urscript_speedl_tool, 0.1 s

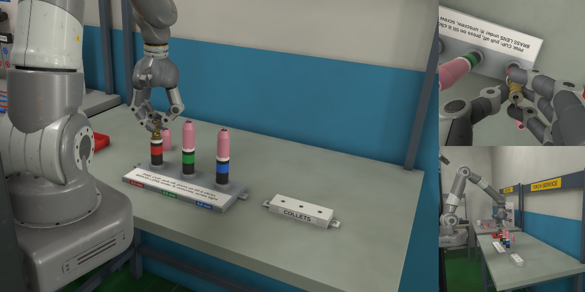R -148 420 1066, -1 100 0, -97 -1 24, 14, tips 0 -14 173, 30 4 171, 0 23 181, -30 4 171. Camera 570, 1 41 91, 100 -3 0

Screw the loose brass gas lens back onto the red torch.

speedl(in_tool([0.010, -0.001, 0.004, -0.01, 0.03, 1.92]), a=5)
rq_move(255)
set_thumb([0.000, 0.000, 0.000])
set_index([0.000, 0.000, 0.000])
set_middle([0.000, 0.000, 0.000])
set_ring([0.000, 0.000, 0.000])
